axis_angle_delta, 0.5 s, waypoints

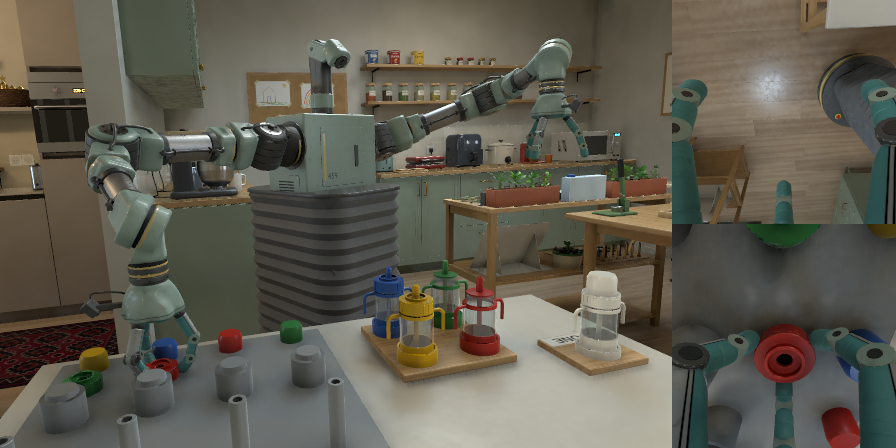R 299 -626 27, 0 0 -100, -53 85 0, 53, tips 0 -34 147, 30 17 146, -30 17 146. L 526 338 337, 0 0 -100, 0 -100 0, 142, tips 0 82 147, 71 -41 147, -71 -41 147. Base. Camera 1006 -870 373, -72 67 -17, 68 73 -4

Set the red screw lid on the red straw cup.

right position: 0.4 0.5 1.8; rotation: 0.14 0.14 0.98 0.5; gripper: 3.6; thumb: 0.0 1.1 -0.4; index: -1.4 -0.7 -0.4; middle: 1.4 -0.8 -0.5
left position: 0.0 0.0 0.0
base: 0.0 0.0 0.0
